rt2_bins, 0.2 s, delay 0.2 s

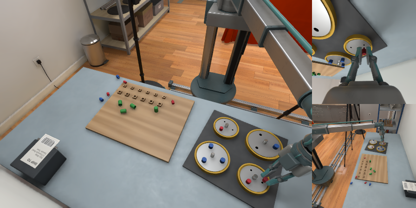R 1073 298 61, 22 -26 -94, 76 64 0, 11. Base. Camera 1369 97 633, -58 -32 -75, -41 91 -7

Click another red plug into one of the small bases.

0 128 128 125 128 128 128 255 128 128 128
